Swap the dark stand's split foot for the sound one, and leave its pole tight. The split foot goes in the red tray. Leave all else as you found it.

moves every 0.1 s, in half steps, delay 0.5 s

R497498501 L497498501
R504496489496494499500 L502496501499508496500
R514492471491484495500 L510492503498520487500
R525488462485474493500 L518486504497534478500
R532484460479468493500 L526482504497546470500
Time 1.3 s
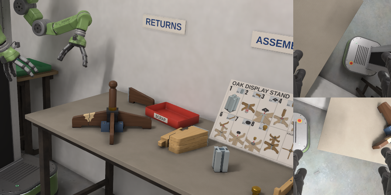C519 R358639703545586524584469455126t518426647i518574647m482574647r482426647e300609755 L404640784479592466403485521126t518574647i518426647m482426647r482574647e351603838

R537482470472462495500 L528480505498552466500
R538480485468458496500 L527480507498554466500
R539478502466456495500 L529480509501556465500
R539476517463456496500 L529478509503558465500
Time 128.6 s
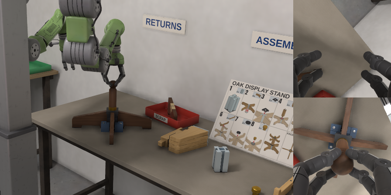C519 R467640687500600500401500483005t521492644i518513645m482518646r482483646e454596613 L409632740511595530493470595069t519543647i518458647m482457647r482543647e377597652

R503500499500558500500
R501500498500558500500
R501500498500558500500
R501500498500558500500
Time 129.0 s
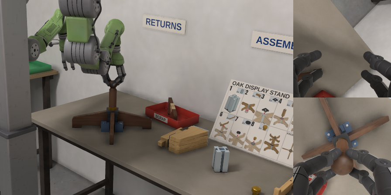C519 R467640687500600500408500540005t521492644i518513645m482518646r482483646e454598614 L408632740511595530493470595069t519543647i518458647m482457647r482543647e377597652

R503500499500558500500
R503500499500558500500
R501500498500558500500
R501500498500558500500
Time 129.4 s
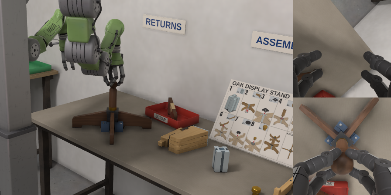C519 R467640687500600500434500575005t521492644i518513645m482518646r482482646e454599614 L408632740511595530493470595069t519543647i518458647m482457647r482543647e377597652

R503500499502558501500
R503500499502560501500
R501500498500558500500
R503500499500544500500
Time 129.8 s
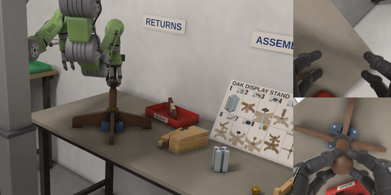C519 R467640687500600500477500597005t521492644i518513645m482518646r482483646e454601615 L408632740511595530493470595069t519543647i518458647m482457647r482543647e377597652

R501500498500498500500
hold
hold
hold
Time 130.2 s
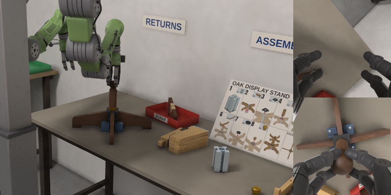C519 R467640687500600500515500599004t521492644i518512645m482517646r482483646e454602615 L408632740511595530493470595069t519543647i518458647m482457647r482543647e377597652

hold
R501498498t498517491r500535481
Rt498511494i500478488m500474487r500529486
R501496498t499494500i500498497m500493496r500508495
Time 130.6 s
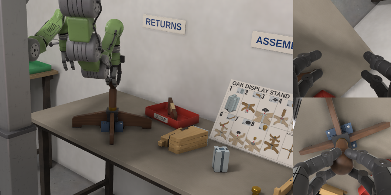C519 R467640687500600500523500597003t521492644i518512645m482516646r482482646e454602615 L409632740511595530493470595069t519543647i518458647m482457647r482543647e377597652

Rt499478503i500518502m500514501r500488500
R501494498t499476503i500524502m500519501r500483500
R501490496t499474502i500526502m500522501r500482501
R499470496t498488500i500513500m500511500r500489500
R501446492t498497500i500503500m500503500r500497500
R510432470507496498500t499502500
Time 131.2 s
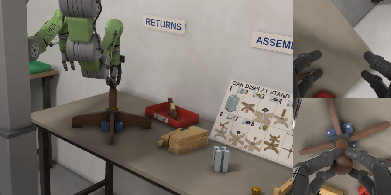C519 R467640687500600500524500597007t521489644i518513644m482517646r482480646e454602616 L409632740511595530493470595069t519543647i518458647m482457647r482543647e377597652

R521432442512492495500
R531454411517488493500
R538478388520484490500
R542492383521484488500
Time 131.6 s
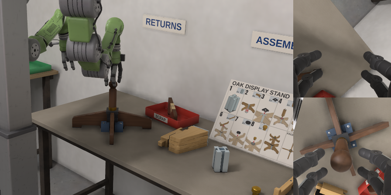C519 R467635687500600500524500597059t519462646i518537646m482537647r482463646e454598616 L409632740511595530493470595069t519543647i518458647m482457647r482543647e377597652

R540494391521486488500
R532498414516488490500
R522500438509492492500
R511500468504496495500
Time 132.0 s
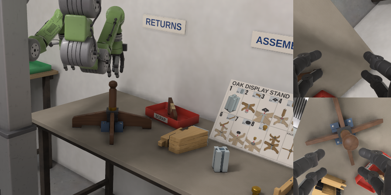C519 R471624677503600509518491598055t518464647i518536647m482536647r482464646e454596603 L408632740512595530493470595069t519543647i518458647m482457647r482543647e377597652

R502500488
hold
hold
R499500497
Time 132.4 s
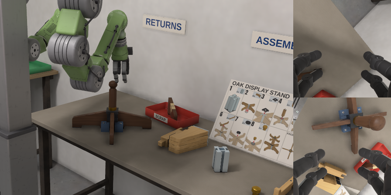C519 R479622654509596525506474596055t518464647i518536647m482536647r482464646e450605580 L409632740511595531493470595069t519543647i518458647m482457647r482543647e377597652

hold
R499500497
hold
hold
